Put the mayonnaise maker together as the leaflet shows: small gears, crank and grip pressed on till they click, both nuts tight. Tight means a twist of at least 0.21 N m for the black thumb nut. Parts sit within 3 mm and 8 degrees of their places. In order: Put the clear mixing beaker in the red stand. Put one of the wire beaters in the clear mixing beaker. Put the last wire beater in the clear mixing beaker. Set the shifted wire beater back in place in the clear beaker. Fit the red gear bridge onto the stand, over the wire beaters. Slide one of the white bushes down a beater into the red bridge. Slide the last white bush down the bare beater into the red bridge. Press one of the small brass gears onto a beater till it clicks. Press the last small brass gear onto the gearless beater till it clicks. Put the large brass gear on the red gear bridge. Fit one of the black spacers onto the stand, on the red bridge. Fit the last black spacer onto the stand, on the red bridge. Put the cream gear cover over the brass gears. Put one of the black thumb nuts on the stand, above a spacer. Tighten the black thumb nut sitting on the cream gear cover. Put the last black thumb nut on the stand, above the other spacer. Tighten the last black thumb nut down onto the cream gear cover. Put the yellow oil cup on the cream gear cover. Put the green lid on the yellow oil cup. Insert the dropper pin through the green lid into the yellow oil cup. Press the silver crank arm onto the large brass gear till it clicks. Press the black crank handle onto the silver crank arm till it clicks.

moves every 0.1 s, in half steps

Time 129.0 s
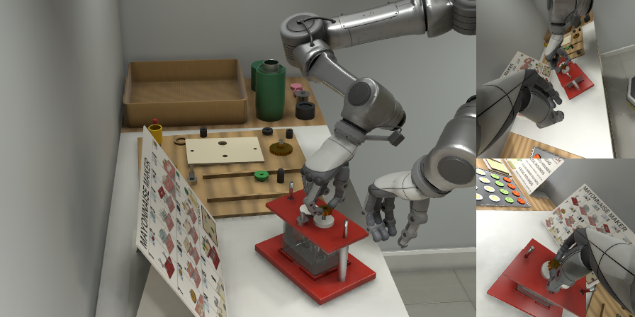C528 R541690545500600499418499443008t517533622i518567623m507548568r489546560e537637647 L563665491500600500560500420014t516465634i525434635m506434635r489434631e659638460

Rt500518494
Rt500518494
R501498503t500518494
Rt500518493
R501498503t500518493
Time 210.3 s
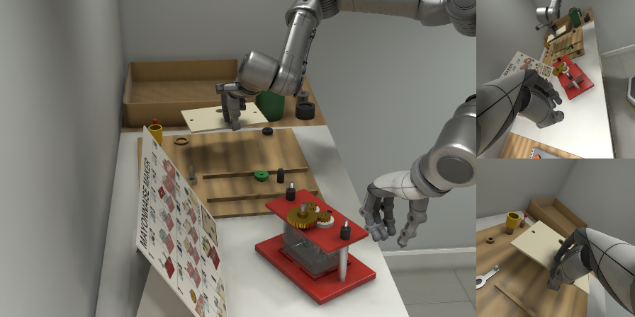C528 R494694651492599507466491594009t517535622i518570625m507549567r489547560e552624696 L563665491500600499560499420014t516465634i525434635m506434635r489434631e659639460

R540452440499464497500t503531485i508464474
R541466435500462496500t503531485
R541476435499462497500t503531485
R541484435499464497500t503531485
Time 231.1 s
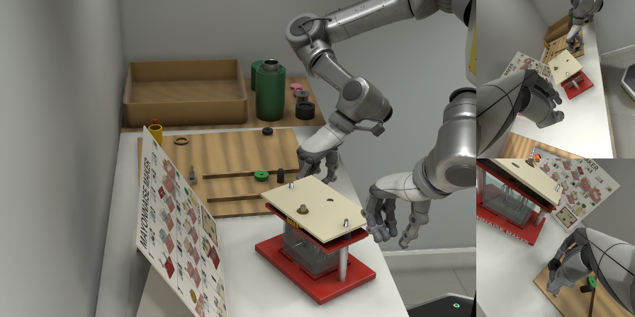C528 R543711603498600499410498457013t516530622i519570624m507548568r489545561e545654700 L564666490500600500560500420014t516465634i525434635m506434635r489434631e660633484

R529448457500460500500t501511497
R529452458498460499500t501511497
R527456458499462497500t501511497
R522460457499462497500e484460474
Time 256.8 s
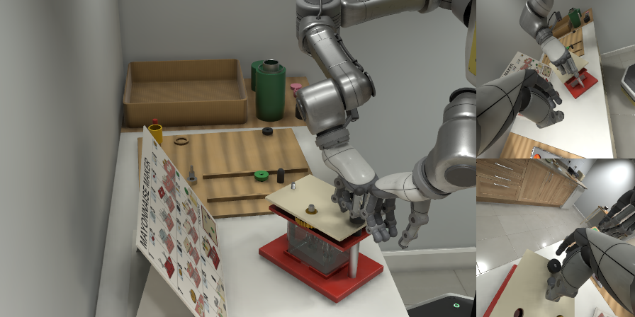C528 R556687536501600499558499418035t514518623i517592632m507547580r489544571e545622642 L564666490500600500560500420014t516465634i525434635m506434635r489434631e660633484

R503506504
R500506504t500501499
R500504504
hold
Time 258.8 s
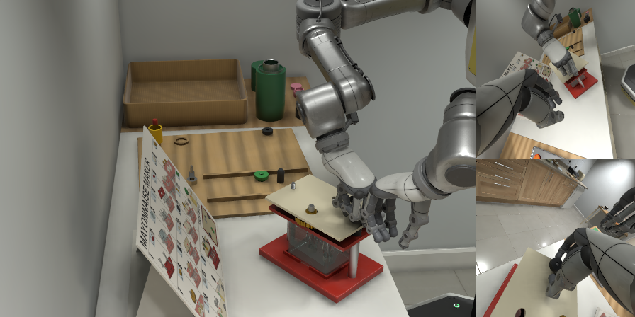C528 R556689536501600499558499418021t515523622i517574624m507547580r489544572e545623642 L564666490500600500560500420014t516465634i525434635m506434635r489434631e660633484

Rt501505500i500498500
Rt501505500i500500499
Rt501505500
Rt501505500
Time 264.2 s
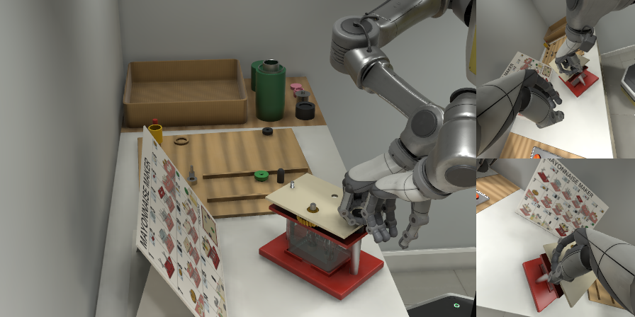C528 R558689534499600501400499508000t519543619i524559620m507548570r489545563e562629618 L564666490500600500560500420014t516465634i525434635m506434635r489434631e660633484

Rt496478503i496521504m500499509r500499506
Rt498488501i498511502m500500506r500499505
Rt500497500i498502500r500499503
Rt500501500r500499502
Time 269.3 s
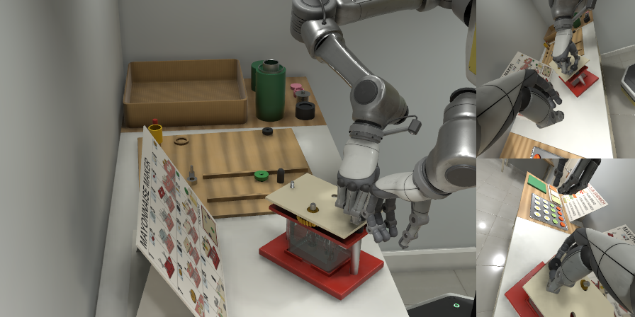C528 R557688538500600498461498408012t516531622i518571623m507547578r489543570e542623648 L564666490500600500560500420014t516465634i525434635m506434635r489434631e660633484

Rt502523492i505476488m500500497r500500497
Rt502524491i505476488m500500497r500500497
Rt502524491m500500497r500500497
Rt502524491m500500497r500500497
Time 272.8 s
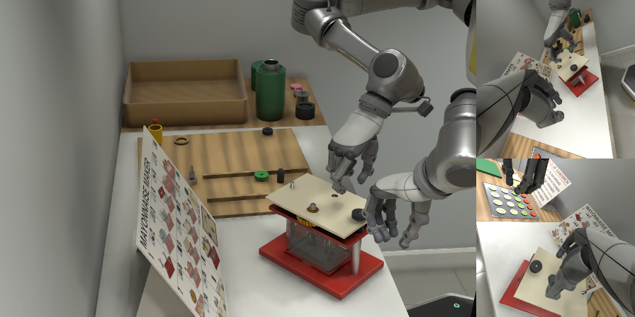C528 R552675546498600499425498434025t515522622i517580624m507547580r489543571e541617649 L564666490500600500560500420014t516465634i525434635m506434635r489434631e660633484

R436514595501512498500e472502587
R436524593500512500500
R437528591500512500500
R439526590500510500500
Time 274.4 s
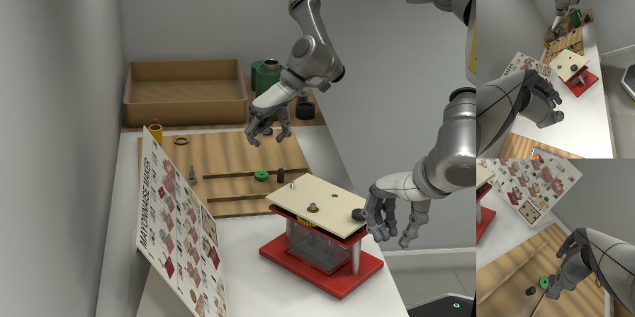C528 R516696630499600499407499463025t515522622i517580624m507547580r489543571e545622727 L564666490500600500560500420014t516465634i525434635m506434635r489434631e660633484

R501524611500512500500
R505522611500512500500
R507522612502510501500
R507522612501510498500
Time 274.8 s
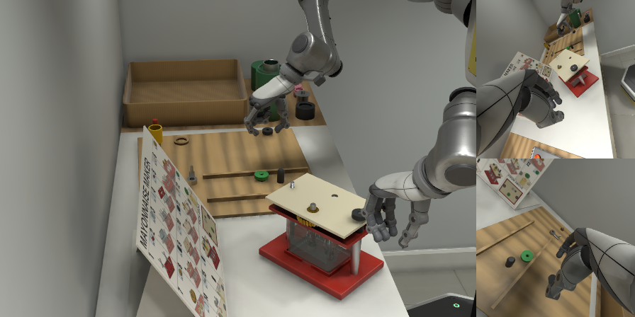C528 R516701654498600499404498471025t515522622i517580624m507547580r489543571e556619744 L564665491500600500560500420014t516465634i525434635m506434635r489434631e660633484

R507522612501512498500
R507522612500512500500e554470553
R508524610500512500500
R509526608500512500500
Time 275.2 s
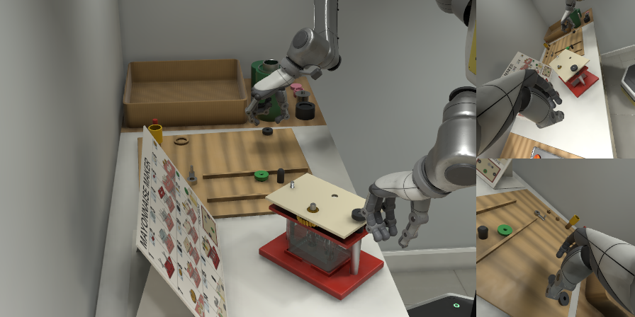C528 R517706677499600499402499479025t515522622i517580624m507547580r489543571e569613757 L564665491500600500560500420014t516465634i525434635m506434635r489434631e660633484

R507532599500510500500
R506536587500508500500
R505538559500506500500
R505532530
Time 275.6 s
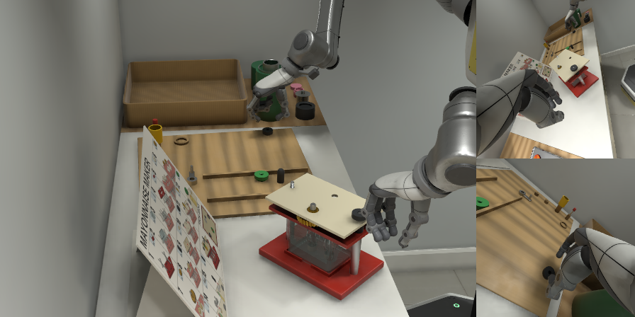C528 R519714695499600499401499485025t515522622i517580624m507547580r489543571e577611763 L564665491500600500560500420014t516465634i525434635m506434635r489434631e660633484

R502518510
hold
hold
hold
hold
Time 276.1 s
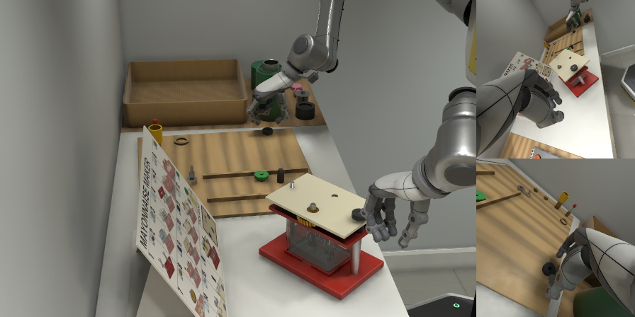C528 R519716696499600499401499485025t515522622i517580624m507547580r489543571e577612763 L564665491500600500560500420014t516465634i525434635m506434635r489434631e660633484

hold
R503500499
R504500497
hold
hold
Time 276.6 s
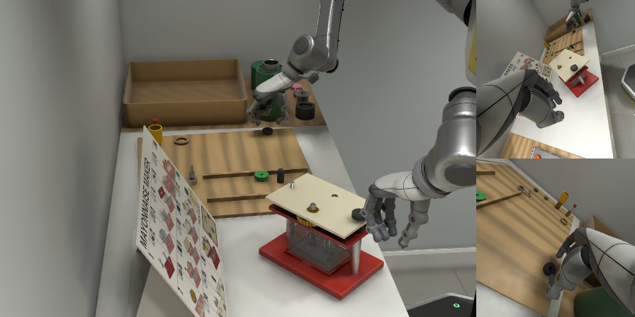C528 R519717696499600499401499485025t515522622i517580624m507547580r489543571e576612763 L564666491500600500560500420014t516465634i525434635m506434635r489434631e660633484

hold
R500512500501500503500
R499528502
R499532502
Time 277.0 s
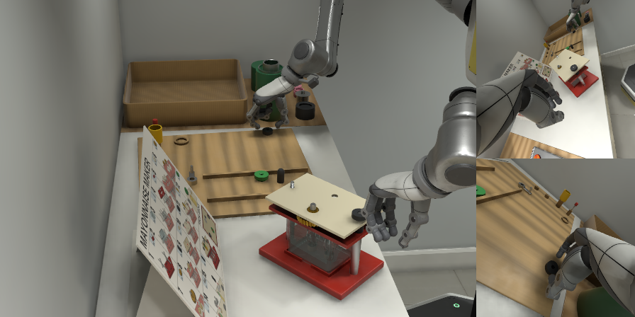C528 R518720696498600500401498485025t515522622i517580624m507547580r489543571e576615763 L564666491500600500560500420014t516465634i525434635m506434635r489434631e660633484

R500526500
R503514499
hold
hold
R502498501t501504500i501496500
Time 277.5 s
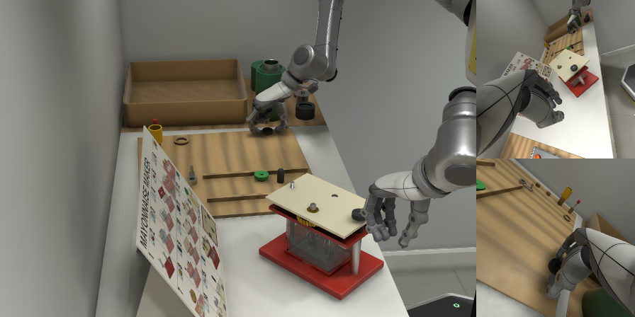C528 R518723696498600500401498485025t515522622i517580624m507547580r489543571e575618762 L564665491500600500560500420014t516465634i525434635m506434635r489434631e660633484

Rt501505500i501495500
Rt501505500i501495500
Rt501504500i501495500
Rt501504500i501495500
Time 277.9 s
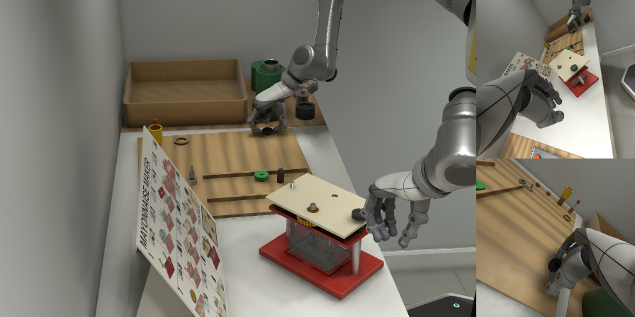C528 R518723696498600500401498485017t516527622i518574624m507547580r489543571e575618762 L564666491500600500560500420014t516465634i525434635m506434635r489434631e660633484

Rt501504500i500495500
Rt500499500i500498500
Rt500503499i500496498r500500499
Rt500508498i501492496m500500497r500500497
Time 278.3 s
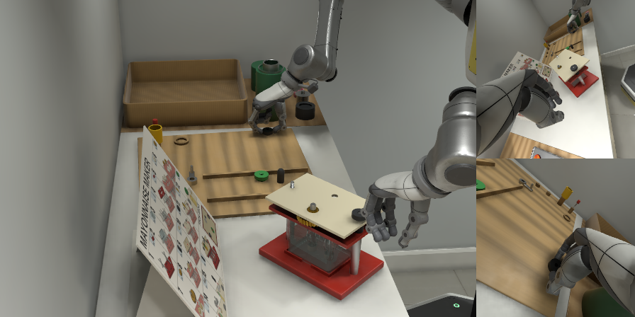C528 R518723696498600500401498485014t516528622i518571624m507547580r489543571e575618762 L564665491500600500560500420014t516465634i525434635m506434635r489434631e660633484

Rt501512497i502489495
Rt501511497m500500496r500500497
Rt501512497i502489496m500500497r500500497
Rt501511497m500500497r500500497
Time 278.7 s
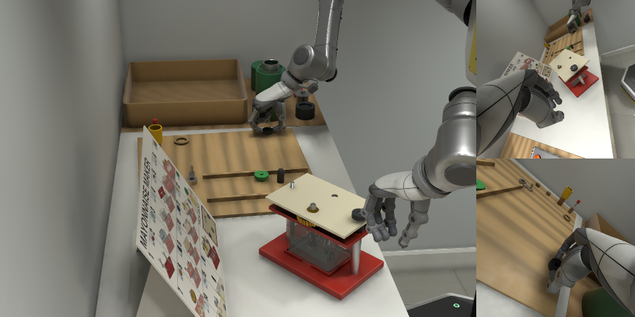C528 R518723696498600500401498485012t516530622i518570623m507547575r489543567e575618762 L564665491500600500560500420014t516465634i525434635m506434635r489434631e660633484

Rt501511497m500500497r500500497
Rt501511497m500500497r500501497
R504486497t500511497m500500497r500501497
R504464493500498500500t500511497m500500497r500501497e498476499 Le495502502
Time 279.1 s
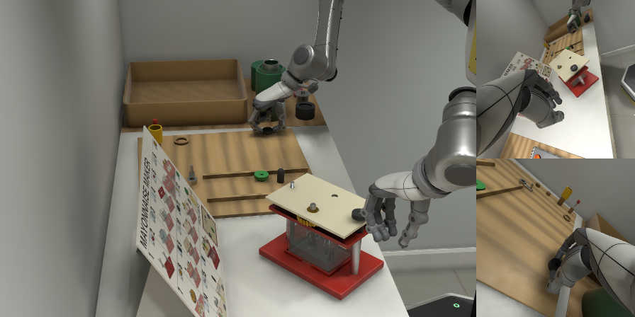C528 R518723696498600500401498485012t516530622i518570623m507547572r489544564e575617762 L564666491500600500560500420014t516465634i525434635m506434635r489434631e660633484

R504448475500490500500t500511497m500501497e496468495
R505444446500476500500t500511497r500501498
R508450421500466500500t500511497m500501498
R506458411500462500500t500511497m500501499r499502499
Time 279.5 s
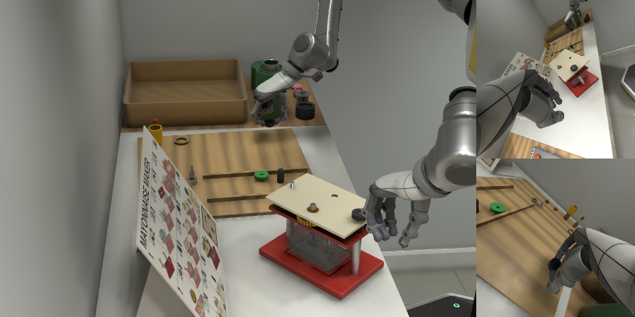C528 R519713688498600499404497474012t516530622i518570623m507548569r489545561e573612761 L564665491500600500560500420014t516465634i525434635m506434635r489434631e660633484

R505464408501462498500t500511497
R508468407501462498500t500511497
R508470407500460500500t500511497e457500462
R507470409500460500500t500511497
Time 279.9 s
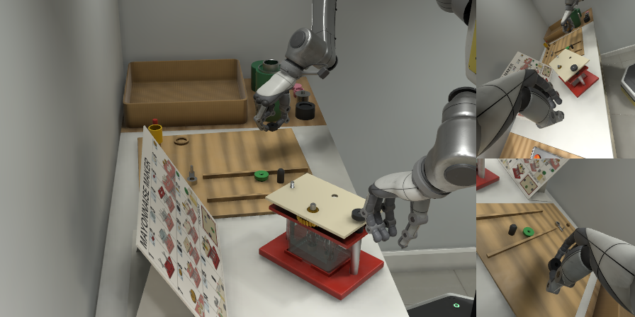C528 R520705666498600500417498445013t516530622i518570623m507549568r488547560e566613755 L563666491500600500560500420014t516465634i525434635m506434635r489434631e660633484

R507470409500462500500t500511497
R509470410500462500500t500511497
R508470407498462499500t500511497
R507470409498462499500t500511497
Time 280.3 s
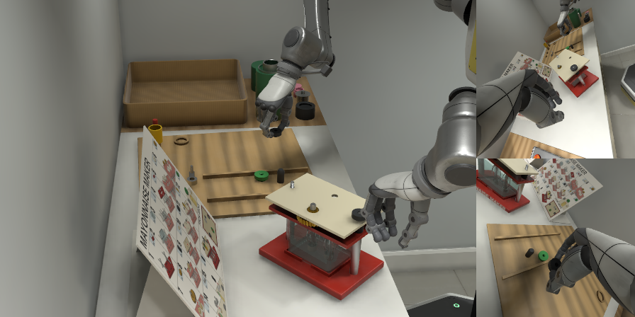C528 R521699646499600500436499423013t516530622i518570623m507549568r488547560e557612745 L564666491500600500560500420014t516465634i525434635m506434635r489434631e660633484

R507470409500460500500t500511497e450474431
R507470409500460500500t500511497e450466422
R507470409500462500500t500511497e454464420
R507470409498462499500t500511497e458460412
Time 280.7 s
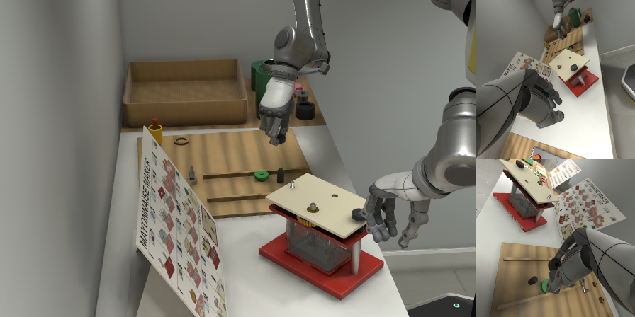C528 R522694629499600499457499410013t516530622i518570623m507549568r488547560e547606729 L564666491500600500560500420014t516465634i525434635m506434635r489434631e660633484

R507470409498462499500t500511497e462450405
R507468409500462500500t500511497e466438388
R509472414500462500500t500511497e475424379
R508474421500466500500t500511497e486424380
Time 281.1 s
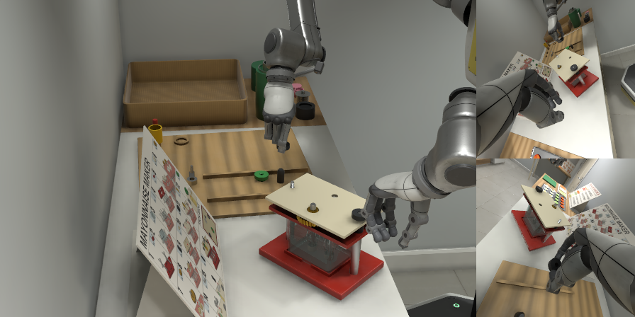C528 R524688607500600499488499401013t516530622i518570623m507549568r488547560e540593708 L564666490500600500560500420014t516465634i525434635m506434635r489434631e660633484

R503472425499470502500t500511497e495434385
R503474425499468502500t500511497e492482412
R508474421500466500500t500511497e485534438
R514476417501464498500t500511497e481566442
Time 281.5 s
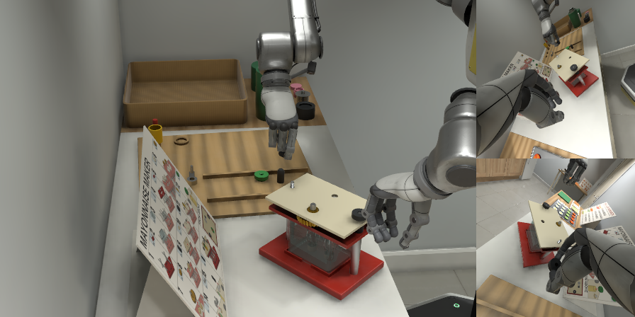C528 R524683590500600498512498401013t516530622i518570623m507549568r488547560e538588689 L564666490500600500560500420014t516465634i525434635m506434635r489434631e660633484

R511478415500462500500t500511497e484570435
R508484416500462500500t500511497e490568425
R507494422498466499500t500511497e495562419
R506508445497476501500t500511497
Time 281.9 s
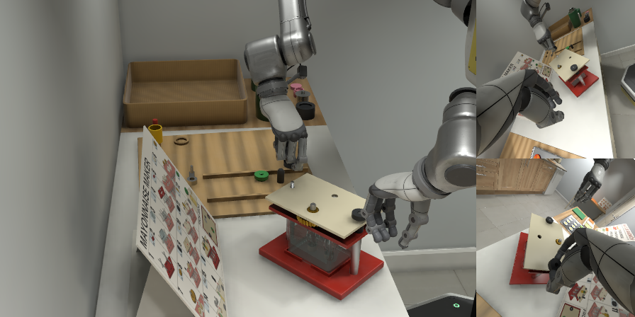C528 R526680571501600498538498407013t516530622i518570623m507549568r488547560e536601675 L564666490500600500560500420014t516465634i525434635m506434635r489434631e660633484

R506522471499486502500t500511497
R504518493t500511497
R501506503t500511497
Rt500511497
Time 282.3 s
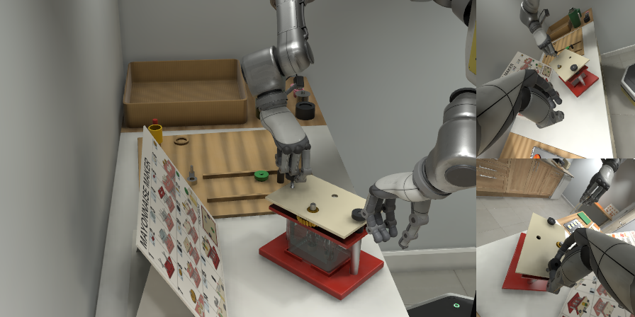C528 R526683567501600498544498410013t516530622i518570623m507549568r488547560e536605670 L564666490500600500560500420014t516465634i525434635m506434635r489434631e660633484

Rt500511497
Rt500511497
Rt500511497
Rt500511497
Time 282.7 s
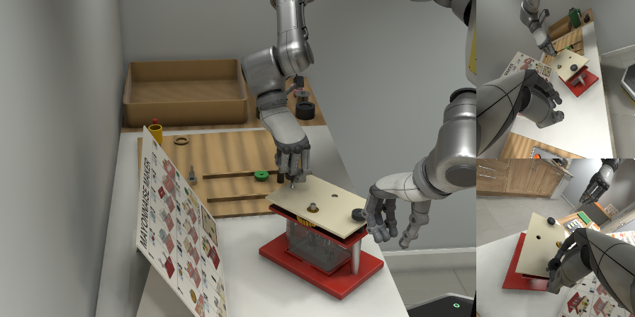C528 R526683567500600498543498410013t516530622i518570623m507549568r488547560e536605670 L564666490500600500560500420014t516465634i525434635m506434635r489434631e660633484

R502498505t500511497
Rt500511497i502489497
Rt500511497
R501498503t500511497
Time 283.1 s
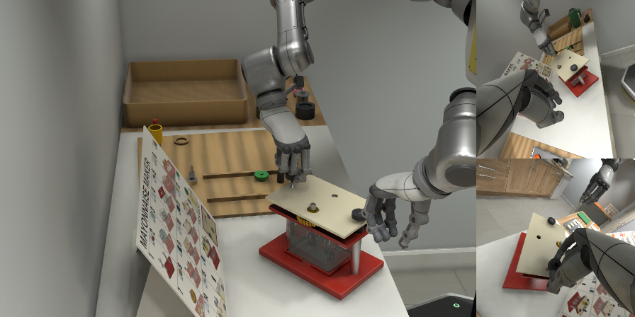C528 R526683568500600498543498410013t516530622i519570624m507549568r488547560e536605670 L564666490500600500560500420014t516465634i525434635m506434635r489434631e660633484

Rt500511497
R501500503498498499500t500511497i501489495
R503502504496498498500t500511497
R503506504495500497500t500511497
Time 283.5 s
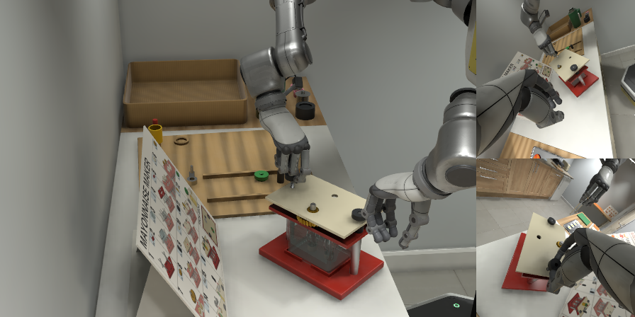C528 R526684567501600497544496410013t516530622i518570624m507549568r488547560e536607670 L564666490500600500560500420014t516465634i525434635m506434635r489434631e660633484

R503506504t500511497
R504508502t500511497
R502506501t500511497
R501508503t500511497
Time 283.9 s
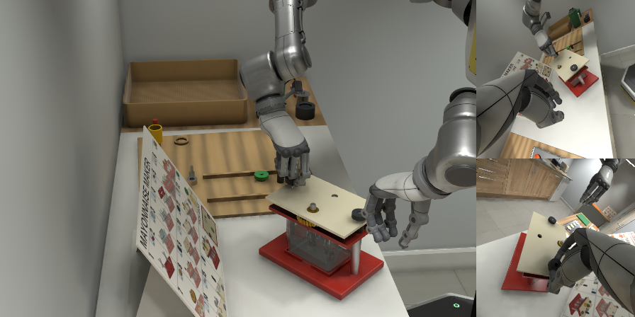C528 R526686567502600496544495410013t516530622i518570624m507549568r488547560e536608671 L564666490500600500560500420014t516465634i525434635m506434635r489434631e660633484

R501506503t500511497
R503506504t500511497
Rt500511497
Rt500511497
Rt500511497
Rt499511497
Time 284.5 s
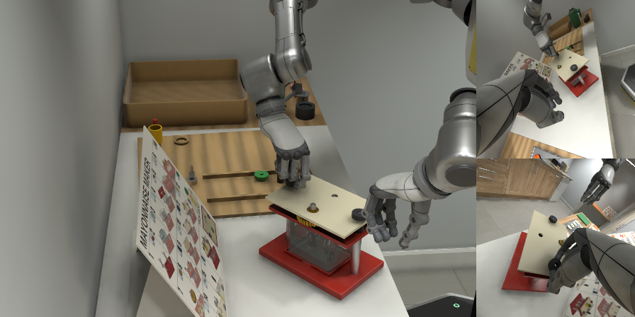C528 R526687567502600496544495410013t516530621i518570624m507549568r488547560e536609671 L564666490500600500560500420014t516465634i525434635m506434635r489434631e660633484

R501498503502500501500t499507499i501493498
R501498503505500503500t500501500i500499500
R501498503507500504500t500499500i500501500
R501496503505500503500
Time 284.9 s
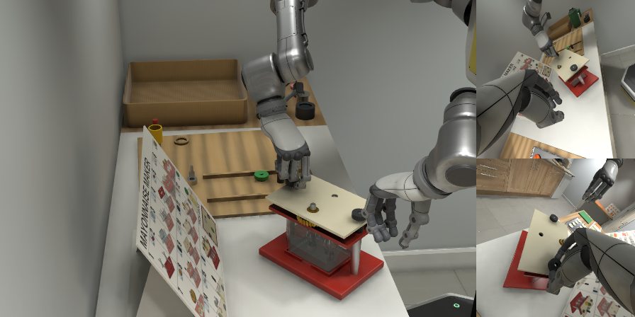C528 R526687567500600499544499410015t516529622i518571624m507549568r488547560e536608669 L564666490500600500560500420014t516465634i525434635m506434635r489434631e660633484

R502492501t500499500
R501490503t500499500i500501500
R503488504t499496500i499504500
R503488504t499492500i499510499m500499505r500498504
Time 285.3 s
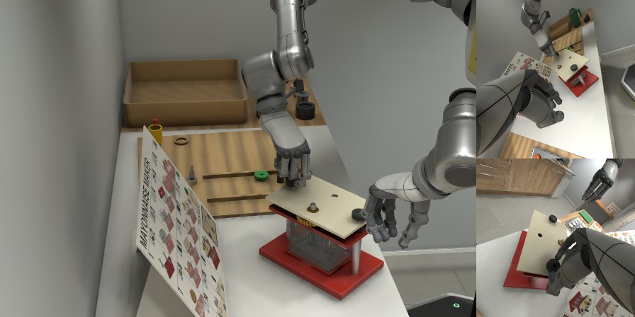C528 R526685567500600500544500410019t516526622i517574624m507549568r488547560e536607669 L564666490500600500560500420014t516465634i525434635m506434635r489434631e660633484

Rt498490502i498511500m500498508r500499505
Rt498489506i499511504m500498508r500499506
R502498505t497488509i499510508m500500506r501499506
R500498509t497489509i500510510m500501504r501499505
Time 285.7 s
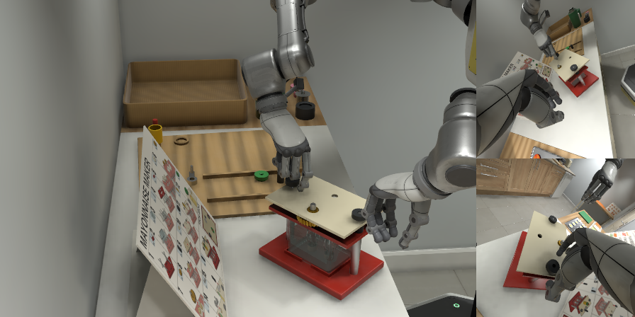C528 R526685567500600500544500410041t513511630i516590630m507547578r489545568e536606669 L564666490500600500560500420014t516465634i525434635m506434635r489434631e660633484

R498498512t498489506m500501503r500499504
R496498516i501505503r500499502
R495498518t500499500
R495498518e500500504
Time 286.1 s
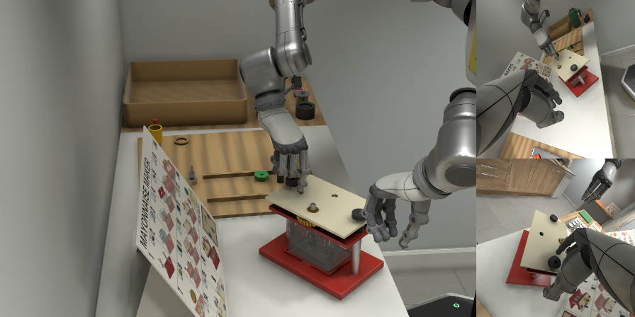C528 R525685570500600500544500410051t511505634i516597635m507547580r489544571e536607671 L564666490500600500560500420014t516465634i525434635m506434635r489434631e660633484

R498498517
R498496512
R500496509
R499498506
